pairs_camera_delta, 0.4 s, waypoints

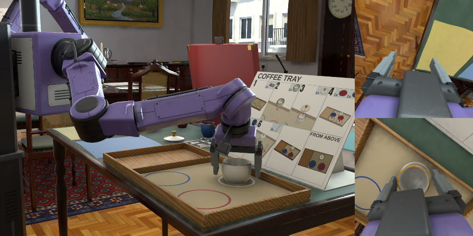R 150 131 1046, 10 83 54, 97 5 -25, 94. L -426 -126 1854, 0 99 17, 58 14 -80, 94. Base. Camera 342, 0 -99 -17

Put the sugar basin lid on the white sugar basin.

R: position x=+0 y=-13 z=-2 | L: position x=+0 y=+0 z=+0 | base forward=+0 left=+0 turn_left=+0.0
